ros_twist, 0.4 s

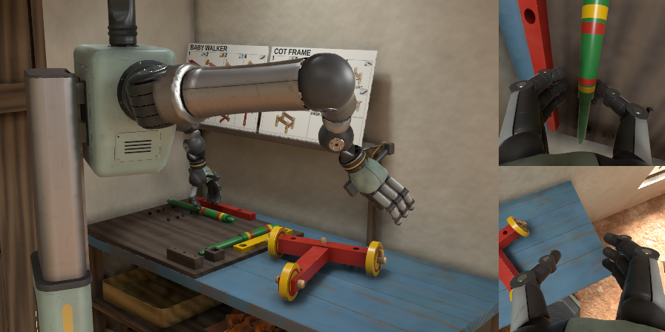R 605 -264 303, 64 -2 -77, 6 -100 7, 65, tips 0 -42 145, 23 41 147, 0 41 147, -23 41 147. L 470 696 66, 20 7 -98, -90 -39 -21, 48, tips 0 34 145, 23 -32 146, 0 -32 147, -23 -32 146. Base. Camera -228 -1432 731, 37 90 -23, 93 -38 0

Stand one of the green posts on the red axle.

right_twist: {linear: {x: 0.000, y: 0.000, z: 0.000}, angular: {x: 0.00, y: 0.00, z: 0.00}}
right_gripper: {position: 0.066}
right_thumb: {thumb_x: 0.000, thumb_y: 0.000, thumb_z: 0.000}
right_index: {index_x: 0.000, index_y: 0.000, index_z: 0.000}
right_middle: {middle_x: 0.000, middle_y: 0.000, middle_z: 0.000}
right_ring: {ring_x: 0.000, ring_y: 0.000, ring_z: 0.000}
left_twist: {linear: {x: -0.020, y: 0.001, z: -0.026}, angular: {x: 0.00, y: 0.05, z: 0.02}}
left_gripper: {position: 0.048}
left_thumb: {thumb_x: 0.000, thumb_y: 0.000, thumb_z: 0.000}
left_index: {index_x: 0.000, index_y: 0.000, index_z: 0.000}
left_middle: {middle_x: 0.000, middle_y: 0.000, middle_z: 0.000}
left_ring: {ring_x: 0.000, ring_y: 0.000, ring_z: 0.000}
cmd_vel: {linear: {x: 0.000, y: 0.000}, angular: {z: 0.000}}
